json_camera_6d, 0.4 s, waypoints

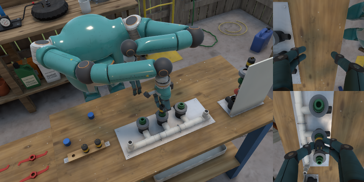R 118 71 943, 9 68 73, -40 -64 65, 17, tips 0 -16 145, 12 18 146, -12 16 146. L -14 -21 1051, 8 67 74, -34 -68 65, 67, tips 0 43 145, 12 -42 147, -12 -42 147. Base. Camera 1725, -9 -67 -73
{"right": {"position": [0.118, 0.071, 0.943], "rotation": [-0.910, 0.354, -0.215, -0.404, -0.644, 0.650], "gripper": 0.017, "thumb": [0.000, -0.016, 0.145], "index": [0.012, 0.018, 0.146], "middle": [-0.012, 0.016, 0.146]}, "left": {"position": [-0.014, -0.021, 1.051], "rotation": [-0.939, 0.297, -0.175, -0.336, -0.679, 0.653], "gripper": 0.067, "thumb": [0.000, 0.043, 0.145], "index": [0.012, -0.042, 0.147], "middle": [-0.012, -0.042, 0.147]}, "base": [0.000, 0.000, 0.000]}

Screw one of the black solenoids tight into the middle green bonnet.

{"right": {"position": [0.115, 0.071, 0.943], "rotation": [-0.883, -0.283, 0.374, 0.460, -0.680, 0.571], "gripper": 0.002, "thumb": [0.000, 0.011, 0.131], "index": [0.012, -0.003, 0.138], "middle": [-0.012, -0.002, 0.138]}, "left": {"position": [-0.014, -0.021, 1.051], "rotation": [-0.939, 0.297, -0.175, -0.336, -0.678, 0.653], "gripper": 0.067, "thumb": [0.000, 0.043, 0.145], "index": [0.012, -0.042, 0.147], "middle": [-0.012, -0.042, 0.147]}, "base": [0.000, 0.000, 0.000]}
